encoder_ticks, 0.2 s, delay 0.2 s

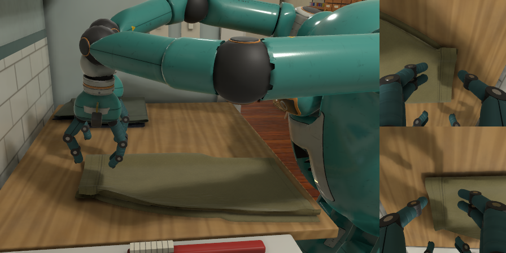R joints 112 36 -99 62 -68 70 45, 606 -70 85, 6 8 -100, -100 0 -6, 53, tips 0 -36 145, 12 34 147, -12 34 147. L joints 97 36 -69 65 -94 84 50, 608 67 85, 10 -9 -99, 100 1 10, 52, tips 0 35 146, 12 -34 147, -12 -34 147. Torso joints 458. Base. Camera 512 813 412, -12 -94 -33, -99 12 2
3325,2460,917,2759,1280,2848,2560,53,0,-36,145,12,34,147,-12,34,147,3154,2453,1261,2787,980,3006,2617,52,0,35,146,12,-34,147,-12,-34,147,458,0,0,2048

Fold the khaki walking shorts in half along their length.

3305,2416,925,2674,1292,2870,2515,53,0,-36,145,12,34,147,-12,34,147,3157,2416,1258,2706,992,3014,2572,53,0,36,146,12,-34,147,-12,-34,147,458,0,0,2048
